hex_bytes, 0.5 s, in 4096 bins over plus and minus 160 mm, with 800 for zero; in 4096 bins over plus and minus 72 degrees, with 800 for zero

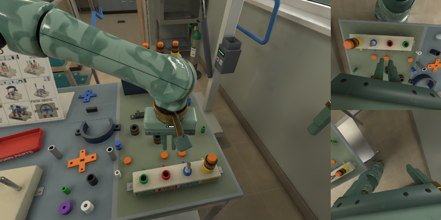R 397 286 220, 0 100 0, 100 0 -9, 110. L 10 367 236, 0 100 0, -100 0 0, 13. Base. Head 5 45. Camera 1364, 0 71 71, 100 0 0

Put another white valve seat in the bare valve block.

80080080080080080000089AC499CE800800788BD9800800800800800
